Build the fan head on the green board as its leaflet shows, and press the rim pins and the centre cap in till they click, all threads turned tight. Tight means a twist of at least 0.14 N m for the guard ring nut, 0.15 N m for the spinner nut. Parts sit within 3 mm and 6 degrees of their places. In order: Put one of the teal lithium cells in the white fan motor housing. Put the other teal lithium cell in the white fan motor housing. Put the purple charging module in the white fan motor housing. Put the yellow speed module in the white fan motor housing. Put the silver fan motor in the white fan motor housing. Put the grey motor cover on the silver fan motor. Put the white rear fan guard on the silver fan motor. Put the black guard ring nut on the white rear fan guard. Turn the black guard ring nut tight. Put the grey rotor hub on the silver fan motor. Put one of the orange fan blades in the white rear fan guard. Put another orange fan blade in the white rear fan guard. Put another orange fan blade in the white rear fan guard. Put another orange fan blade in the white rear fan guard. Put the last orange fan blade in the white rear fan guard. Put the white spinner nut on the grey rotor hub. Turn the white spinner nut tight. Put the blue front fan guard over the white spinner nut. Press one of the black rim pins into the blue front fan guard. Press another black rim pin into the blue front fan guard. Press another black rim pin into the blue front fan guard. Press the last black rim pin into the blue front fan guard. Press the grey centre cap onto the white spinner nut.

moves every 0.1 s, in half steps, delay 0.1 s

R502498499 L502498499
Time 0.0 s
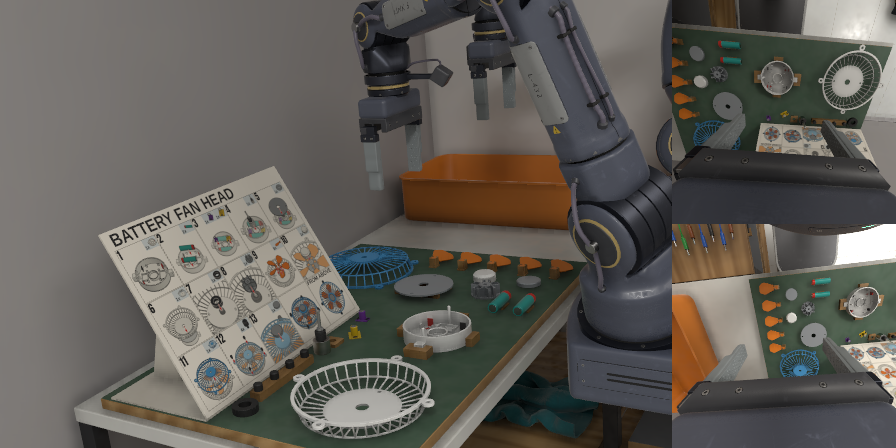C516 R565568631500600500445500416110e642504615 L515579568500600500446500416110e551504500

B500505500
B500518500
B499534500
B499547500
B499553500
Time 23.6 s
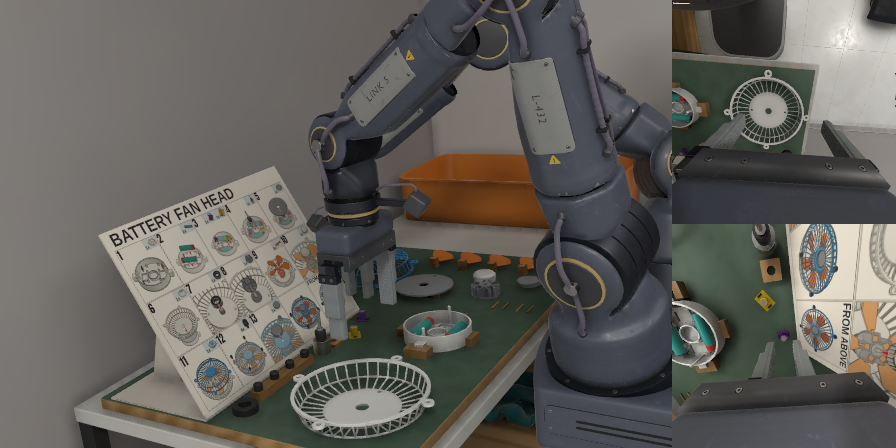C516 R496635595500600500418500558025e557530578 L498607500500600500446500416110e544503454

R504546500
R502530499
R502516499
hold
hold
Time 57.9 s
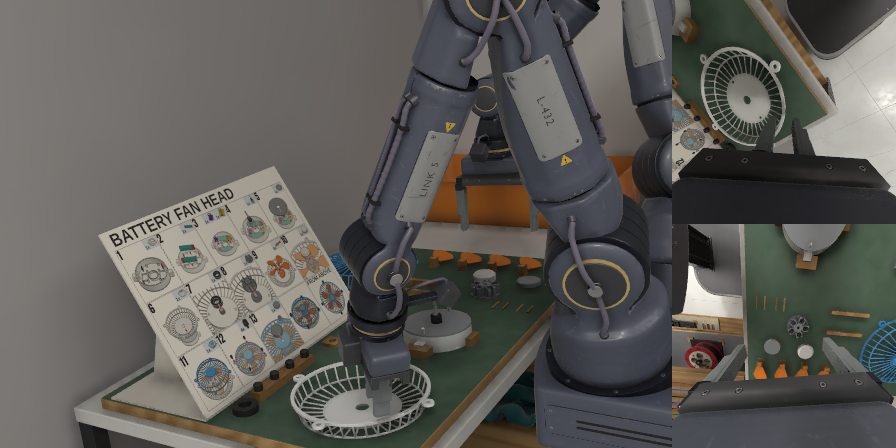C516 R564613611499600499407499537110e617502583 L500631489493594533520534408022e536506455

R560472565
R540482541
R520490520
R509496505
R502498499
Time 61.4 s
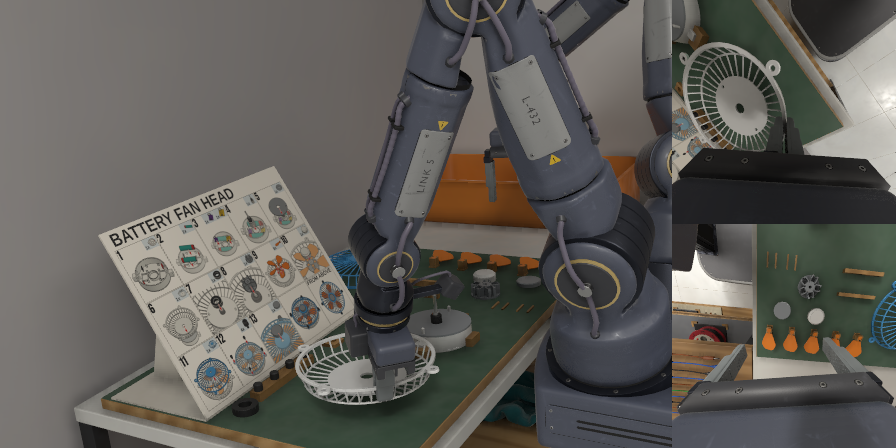C516 R575607623500600500407500537110e624502584 L504629501493594533520534408003e538504460

L551472585
L554472586
L554472586
L554472586
L554472587
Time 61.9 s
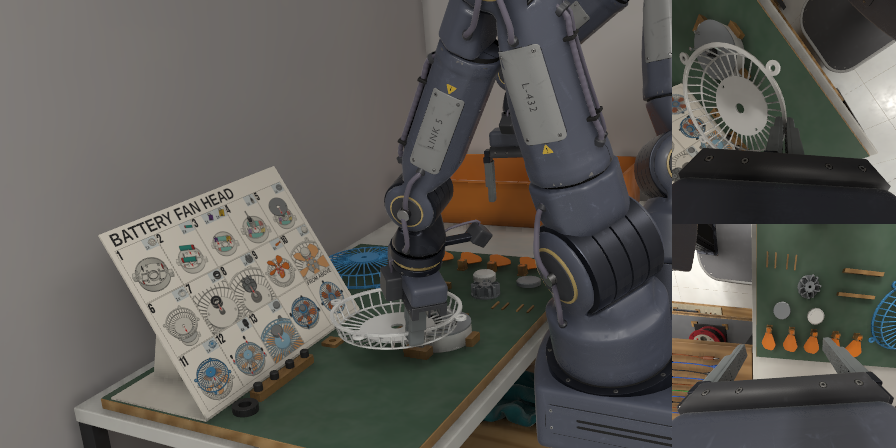C516 R575607623500600500407500537110e624502584 L517622523493594532520533408003e545501469

L553472584
L552478582
L549486575
L534506551
R501498497 L518522525
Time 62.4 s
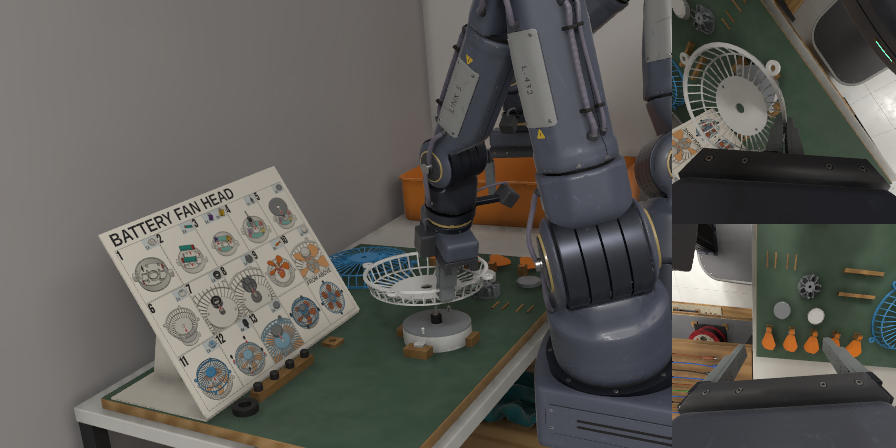C516 R575607623500600500407500537110e624502584 L530618544492594532520533408003e552500483

L505520506
L502508499
hold
hold
L501498497503500501500
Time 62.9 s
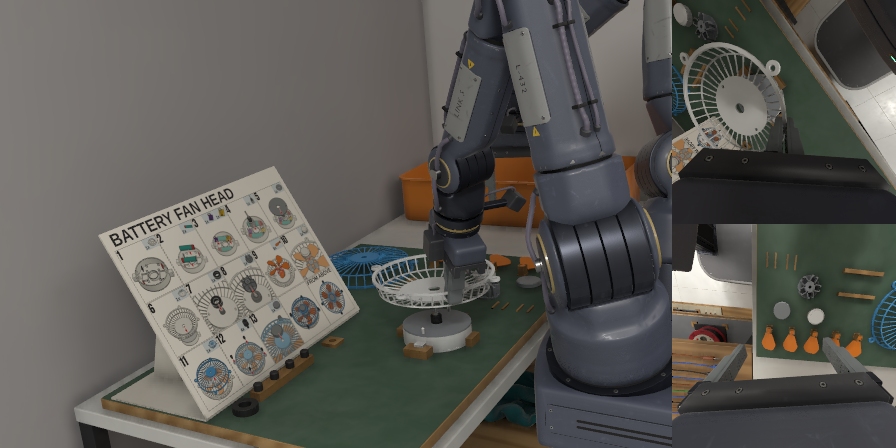C516 R575607623500600500407500537110e625502584 L531621546493594533520534408003e551500487

L502502499
L502518499
L500536500
L500542500
L502538499
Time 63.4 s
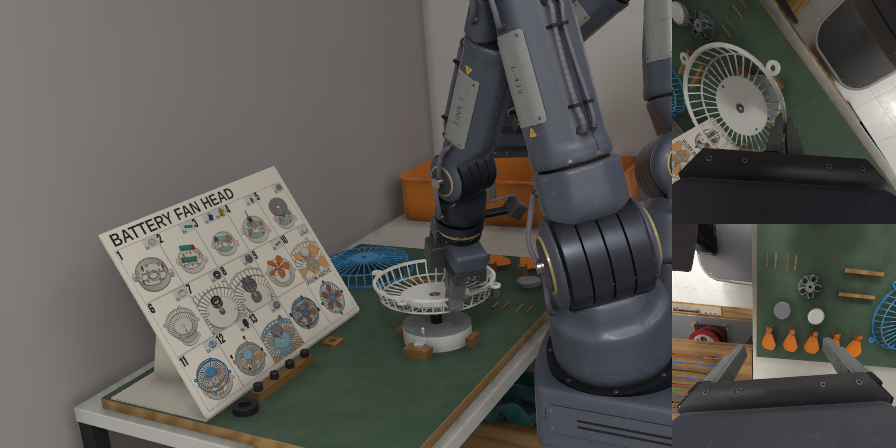C516 R575607623500600500407500537110e625502584 L531626546492594534520534408003e547503493

L503522497
L501508497502498499500
hold
hold
hold
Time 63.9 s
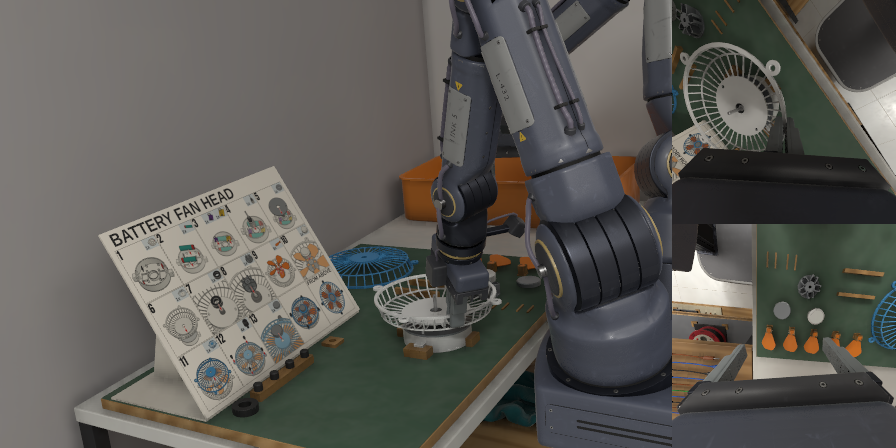C516 R575607623500600500407500537110e625502584 L531631546493594534521535409003e544504496

hold
hold
L499498498
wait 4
L501502497
L501506497
L501508497
L502510499
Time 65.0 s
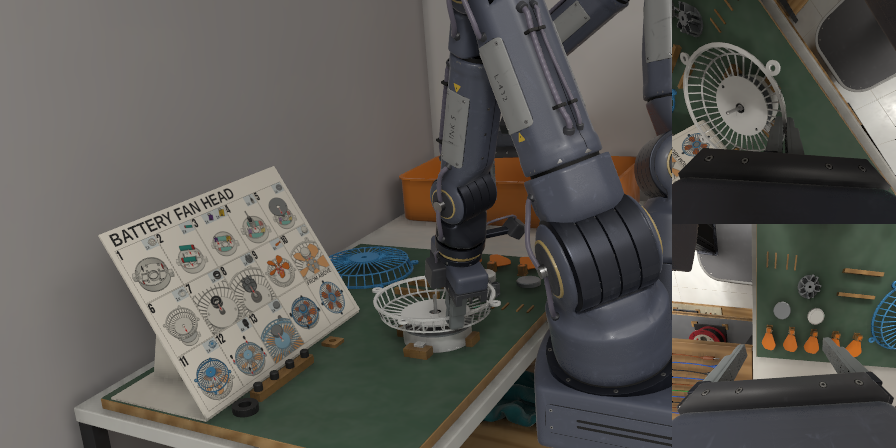C516 R575607623500600500407500537110e625502584 L531632546493594534521535409003e543505497

L502510499
L501510497
L501510497
hold
hold
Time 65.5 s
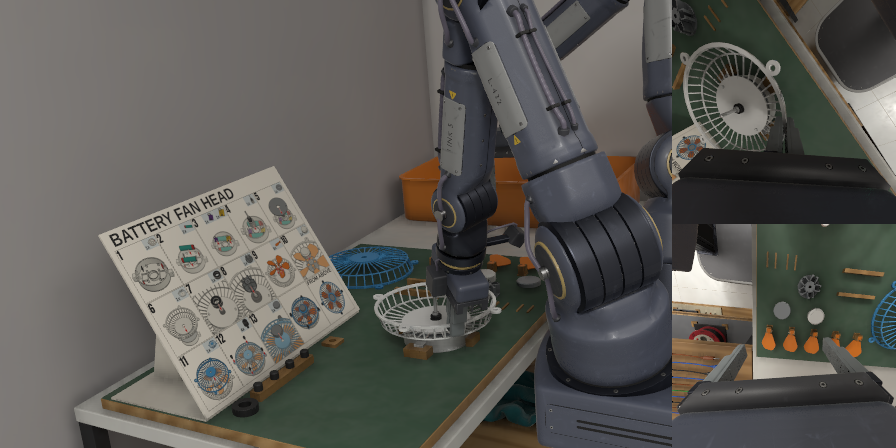C516 R575607623500600500407500537110e625502584 L531635546493594534521535409003e541506500

hold
L501500497500502500513
hold
L500500500500500500500
hold
hold
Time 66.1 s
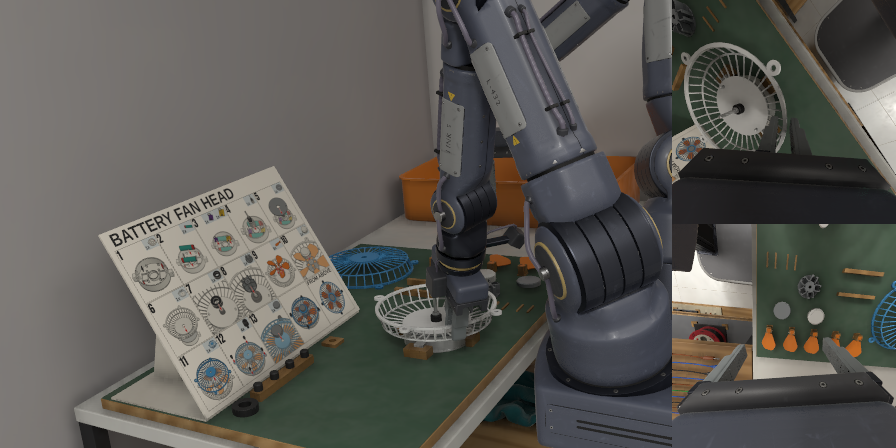C516 R575607623500600500407500537110e625502584 L531635547493594534521535408016e541506500

L501498497
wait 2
L503472488
L498444477499496498529
L467440465497478493500
L429460459493458485500
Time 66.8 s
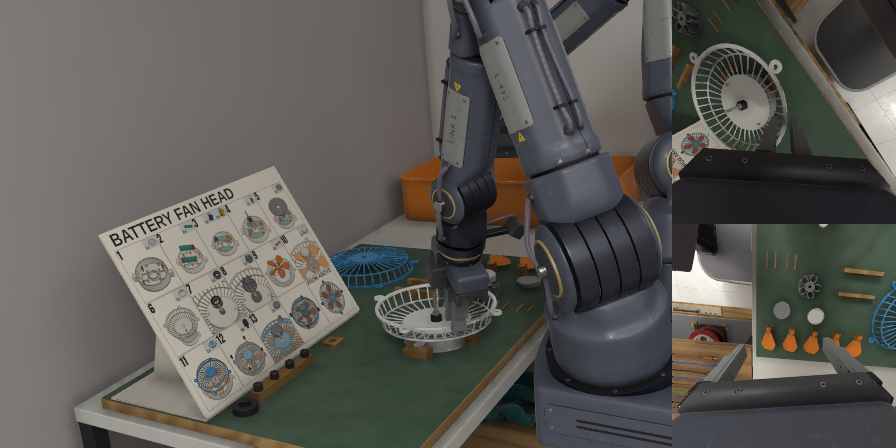C516 R575607623500600500407500537110e625502584 L530627543493594533523534409016e546502489

L395484461491442480500
L379506464490434478500
L375516466488432479500
L375516466487430482500
L375516466486430484500
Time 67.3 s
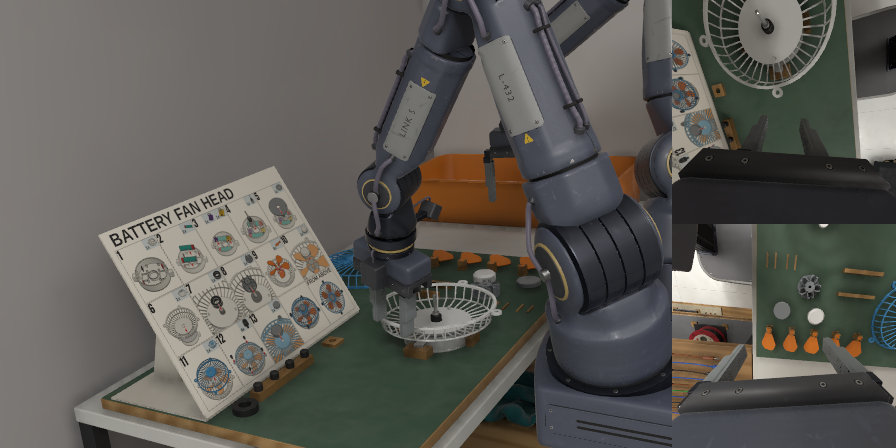C516 R575607623500600500407500537110e625502584 L501626534496598521574517435045e537506494

L377516465487430486500
L375516466486428489500
L375516466487428490500
L380514466486432493500
L387516467487436495500
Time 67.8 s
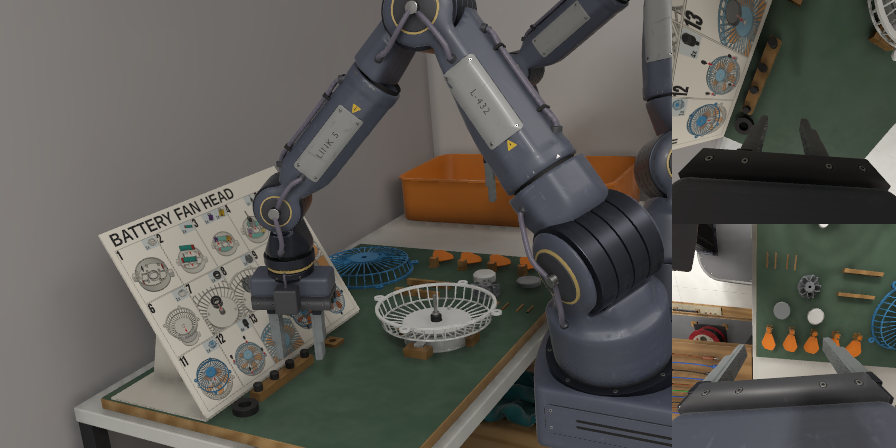C516 R575607623500600500407500537110e625502584 L467631526499600507600501493045e522520511

L420524479490454498500
L458528488496474500500
L485518496
L497506497
L500498500
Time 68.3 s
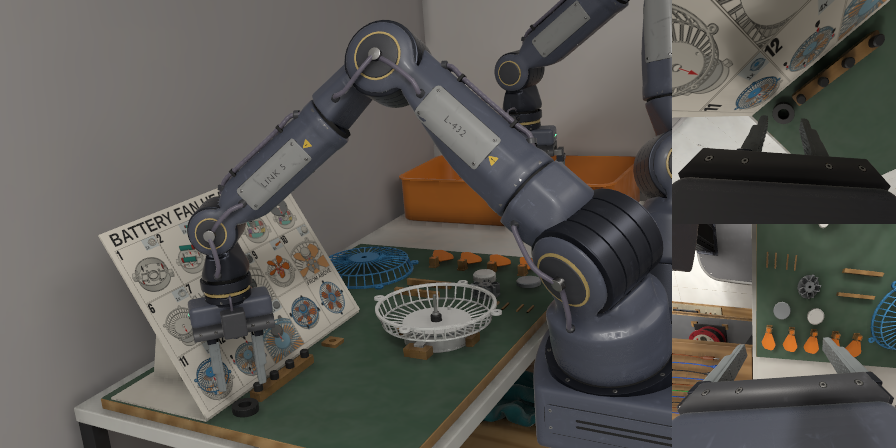C516 R575607623500600500407500537110e625502584 L452636522501600500597500523045e514530516

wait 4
L502498499
hold
L502498499
hold
hold
L501522497500488500500
L503546497500478500500
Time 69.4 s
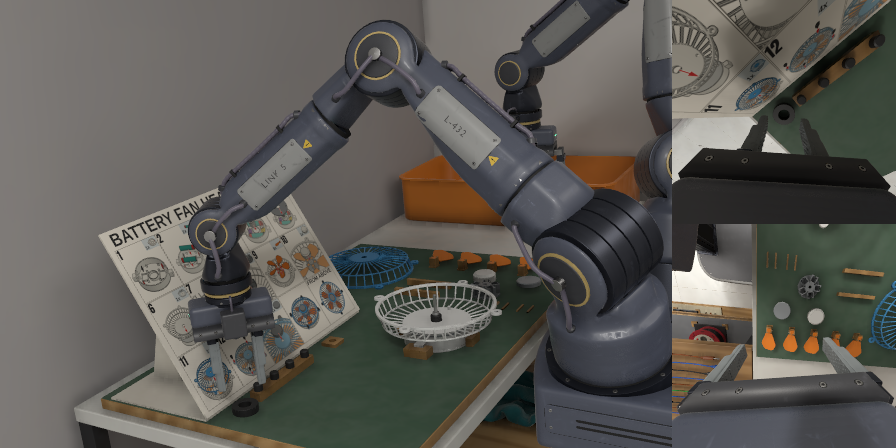C516 R575607623500600500407500537110e625502584 L452636522500600500597500523045e514531517

L503548497500484500500
L502534499
L502516499
L501504497
L501500497
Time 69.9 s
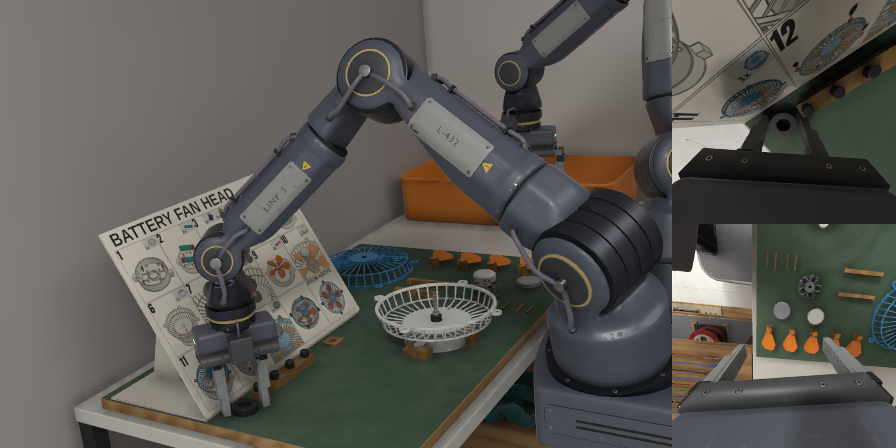C516 R575607623500600500407500537110e625502584 L452645522500600500595500532045e511535518

L502500499500500500497
L502498499500500500497
hold
hold
hold
L502500499500500500497
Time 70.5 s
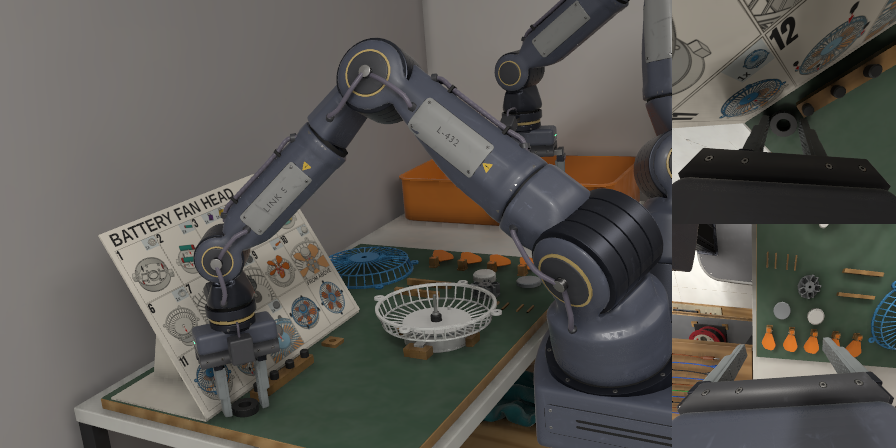C516 R575607623500600500407500537110e625502584 L453645522500600500595500532042e511535518

hold
L500498500500500500497
hold
L501498497500500500497
hold
L501498497500500500497
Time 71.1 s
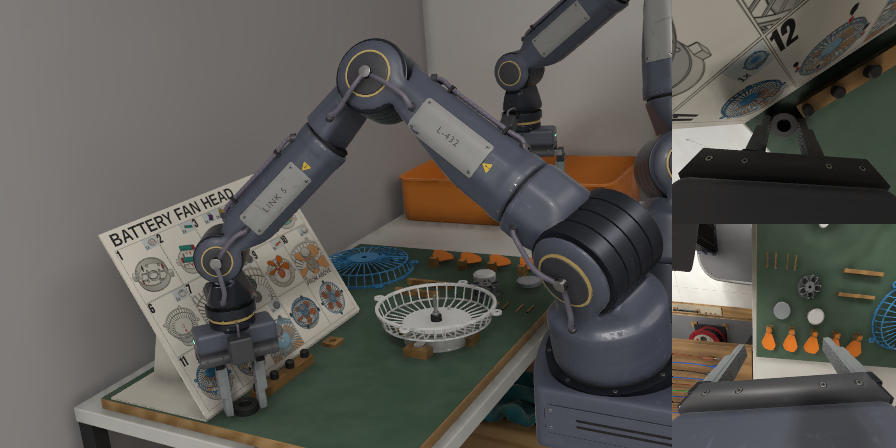C516 R575607623500600500407500537110e625502584 L452645522500600500595500532037e511535519

L502498499500500500497
L502500499500500500497
L502500499500500500497
L499498498501500502497
L499498498501500502497
L502498499500500500497
L502500499500500500497
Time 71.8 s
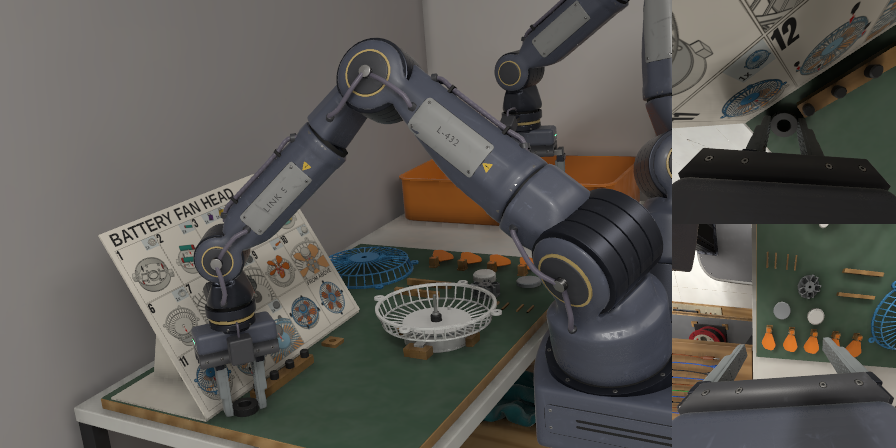C516 R575607623500600500407500537110e625502584 L452645522500600500595500532037e511535519

L502494499500500500497
L502474499500500500497
L505450502500498500497
L523438512500498500497
L547440527500498500497
L573452546500498500497
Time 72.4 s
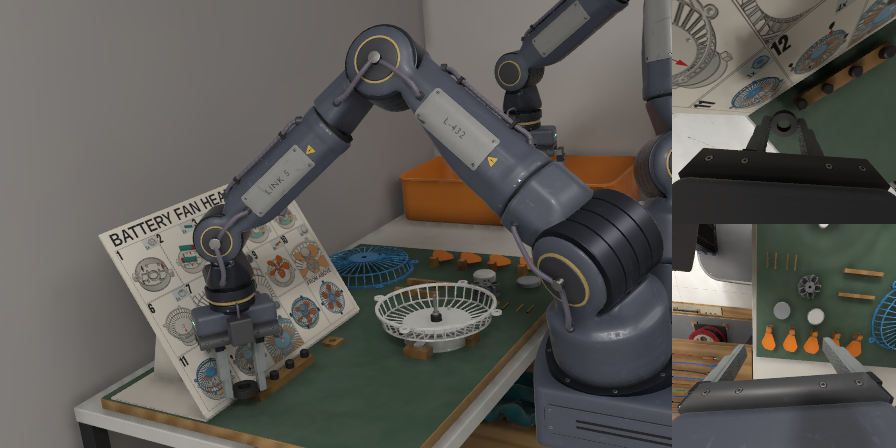C516 R575607623500600500407500537110e625502584 L455635524500600500594500533037e519527518

L595470561500496500500
L606478566500496500500
L609478567500496500500
L605478565500496500500
L605480565502496499500
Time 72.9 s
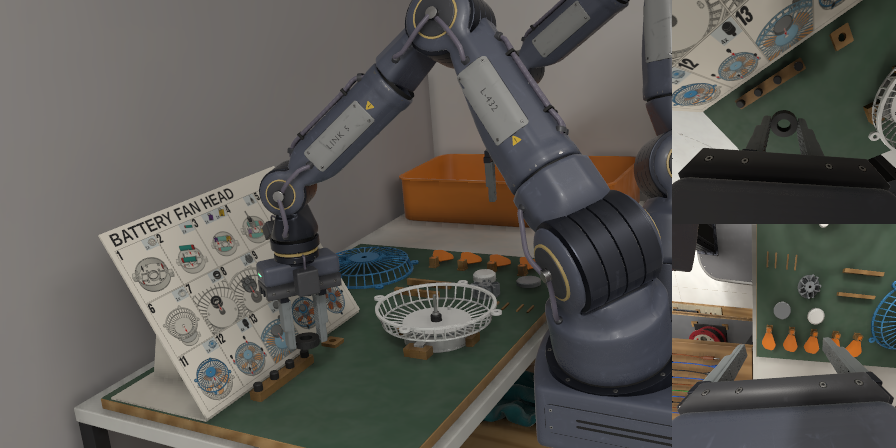C516 R575607623500600500407500537110e625502584 L481628540499600500593501536037e542518523

L606480566502496499500
L606478566500496500500
L609478567499496498500
L606478566501496497500
L598480562502496499500
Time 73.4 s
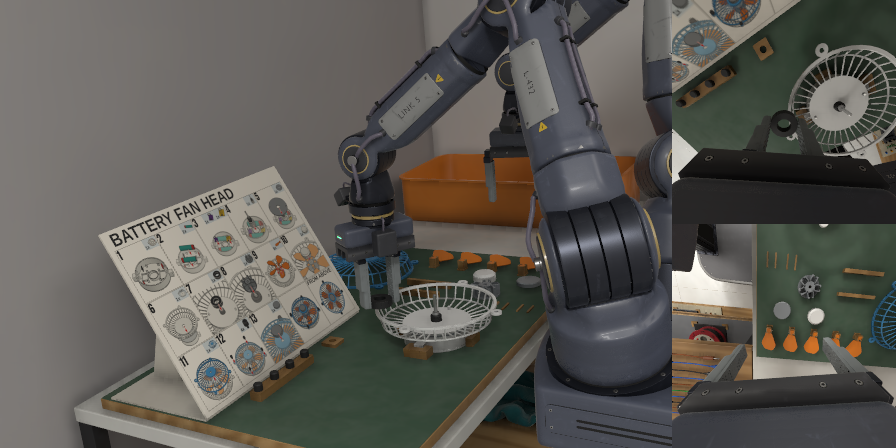C516 R575607623500600500407500537110e625502584 L510622558499600500592501540037e565516525

L587486553500496500497
L559508535
L532530517502498499497
L511544504502500499497
L502546499500500500497
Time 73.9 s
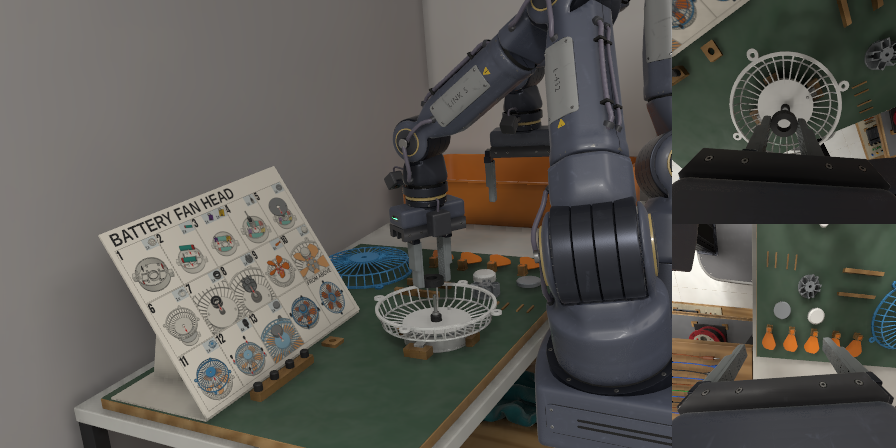C516 R575607623500600500407500537110e625502584 L526624568499600500591501542037e574519528

L501544497500500500497
L501538497502500499497
L501522497502500499497
hold
hold
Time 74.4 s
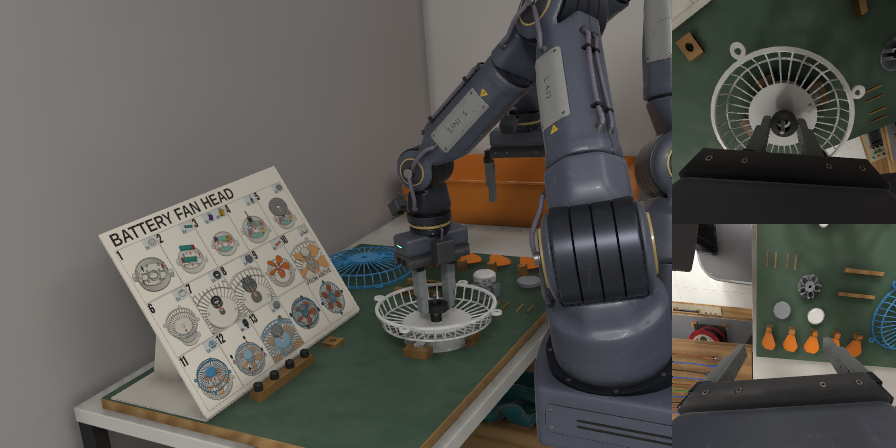C516 R575607623500600500407500537110e625502584 L526634568499600501591500542037e572522532

hold
L499498498500500500497
L499500498500500500497
L500502496500502500497
L500504496
L500506496500500500497
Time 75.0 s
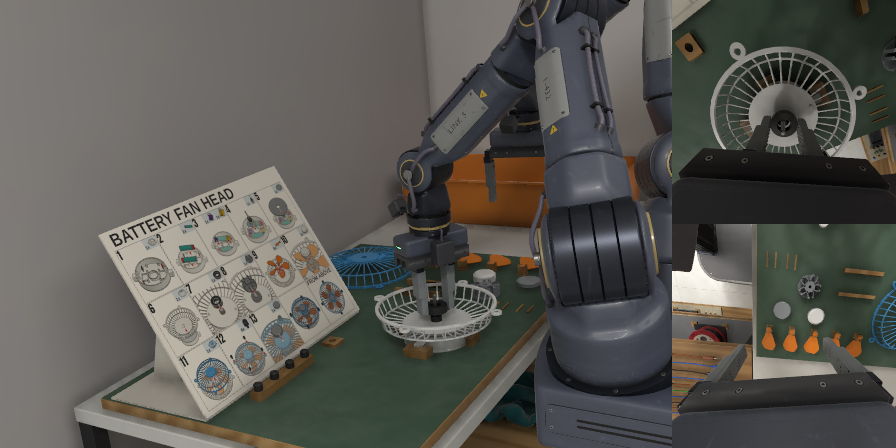C516 R575607623500600500407500537110e625502584 L526634568499600500591500542037e571522532

L500508496500500500500
L501508497
hold
hold
hold
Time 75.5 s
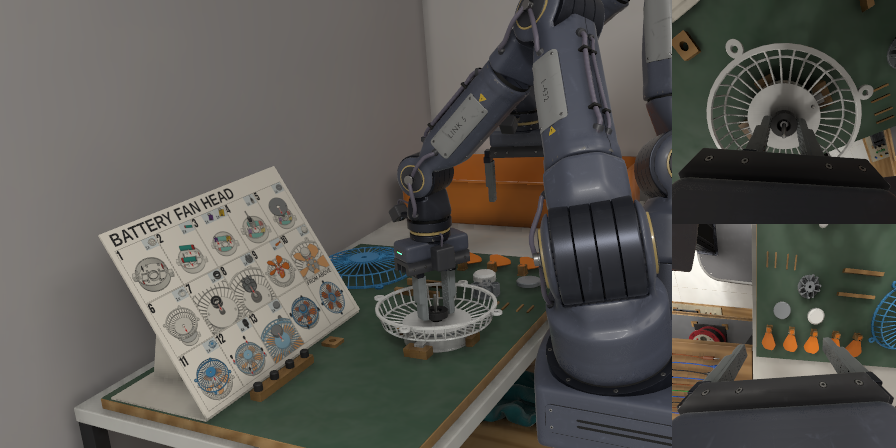C516 R575607623500600500407500537110e625502584 L526636568500600500591500541037e571523533

L499498498501548502500
L499498498501598502500
L501500497500618500500
L501500497500620500500
L501498497502620499500
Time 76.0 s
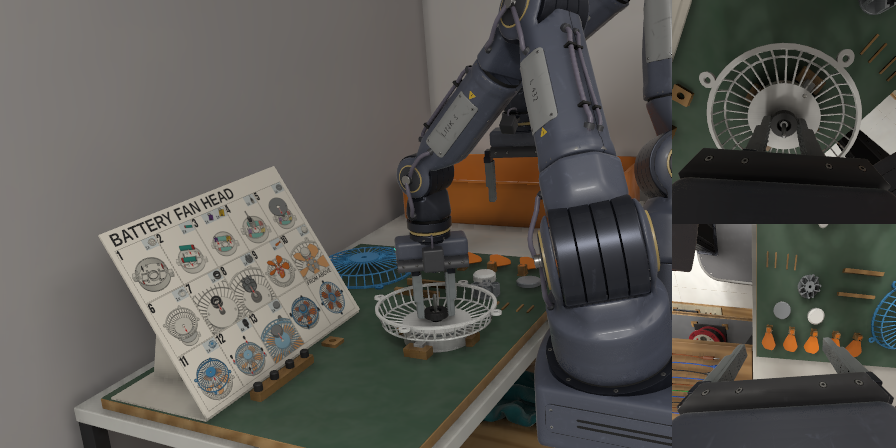C516 R575607623500600500407500537110e625502584 L526636568500600500597500476037e561519529

L501498497502620499500
L501498497500618500500
L501498497500618500500
L501498497500620500500
L501498497500618500500
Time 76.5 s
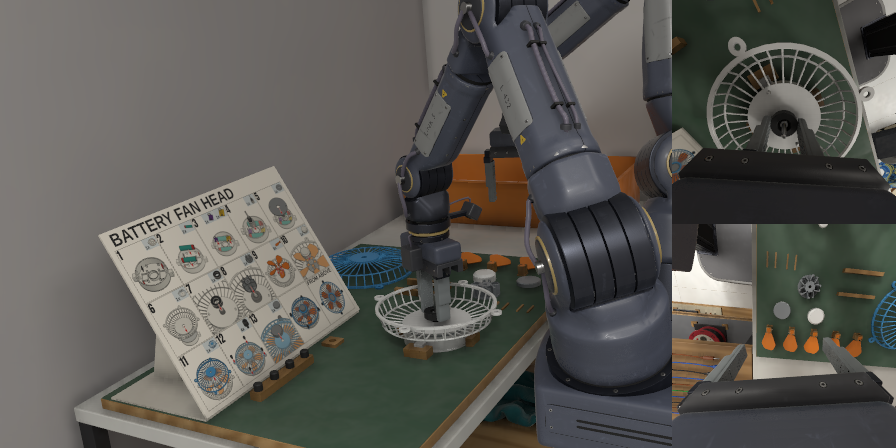C516 R575607623500600500407500537110e625502584 L526636568500600500523500403037e548517523

L501498497500618500500
L501498497500618500500
L501498497500620500500
L501498497500618500500
L501498497500620500500
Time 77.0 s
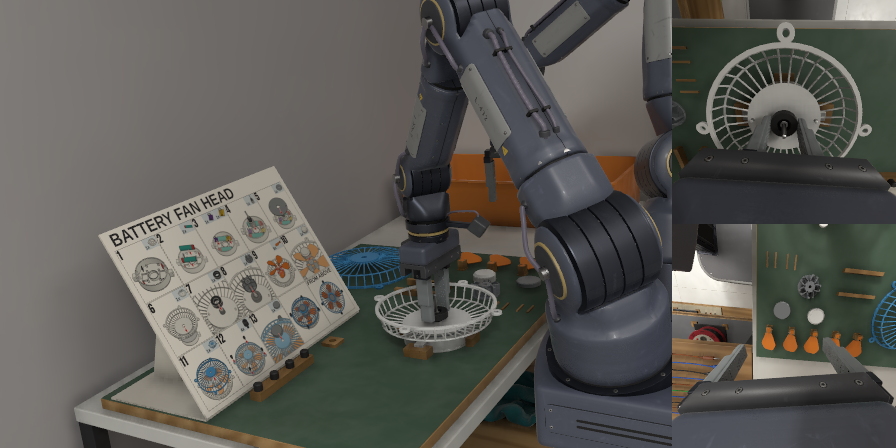C516 R575607623500600500407500537110e625502584 L526636568500600500424500435037e535518519

L501498497500618500500
L501498497500618500500
L501498497500618500500
L501498497500618500500
L501498497500620500500
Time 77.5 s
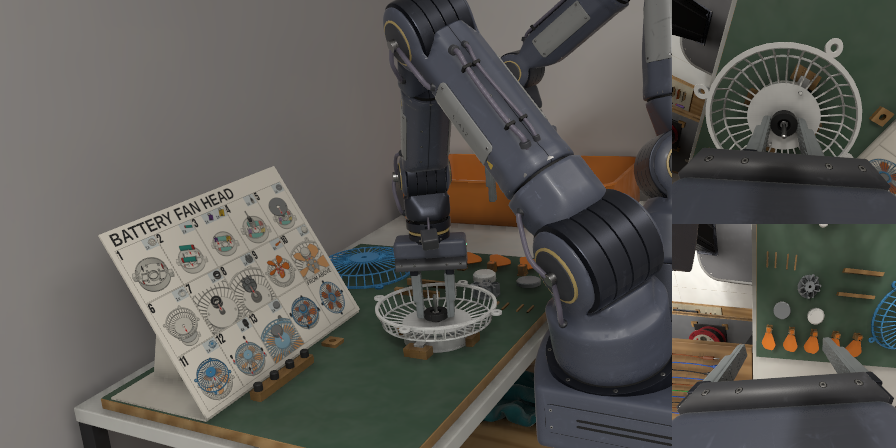C516 R575607623500600500407500537110e625502584 L526636568500600499407500538037e524521514

L501498497500618500500
L501498497500622500500
L501498497500618500500
L501498497500620500500
L501498497500618500500
